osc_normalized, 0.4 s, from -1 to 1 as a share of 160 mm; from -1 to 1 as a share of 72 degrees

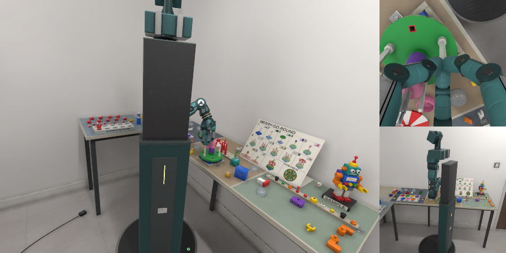R 73 -274 938, 0 0 -100, 70 71 0, 0, tips 0 -7 152, 7 4 152, -6 4 152. Base. Camera -943 82 1391, 92 -22 -32, -20 -98 9

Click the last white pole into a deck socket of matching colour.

[0.003, 0.000, 0.009, 0.000, 0.000, 0.000, 0.81, 0.000, -0.066, 0.003, 0.053, 0.024, 0.003, -0.056, 0.029, 0.003, 0.000, 0.000, 0.000]
